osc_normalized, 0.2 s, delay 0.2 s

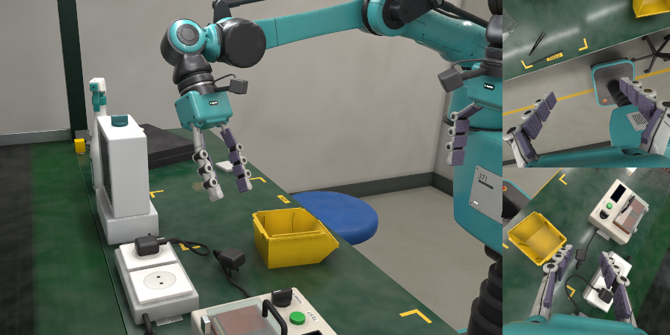R 740 31 166, -19 49 -85, 88 47 7, 54. L 417 245 225, 0 0 -100, 0 -100 0, 116. Camera 953 758 478, -31 -89 -35, -95 32 3

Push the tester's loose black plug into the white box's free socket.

[0.002, -0.002, -0.120, 0.000, 0.000, 0.000, 0.06, 0.000, -0.002, -0.119, 0.000, 0.000, 0.000, -1.00]
